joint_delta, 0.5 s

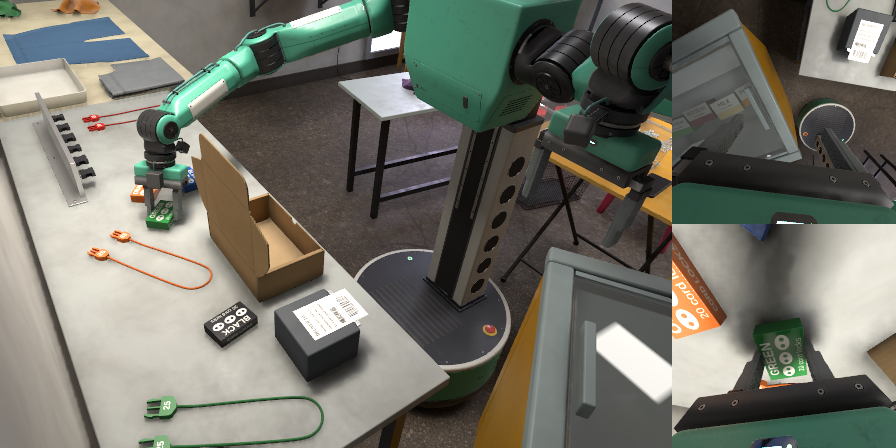R joints 71 24 -81 50 83 -66 -25, 796 -210 21, 16 20 -97, -75 66 1, 54. L joints 150 81 -130 103 103 -108 21, 459 537 389, 0 0 -100, 0 -100 0, 110. Torso joints 660. Base. Camera 1004 778 744, -46 -64 -62, -83 55 5

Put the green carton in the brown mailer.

R550563509622478440665498 L501500501500501499500500 B500500500
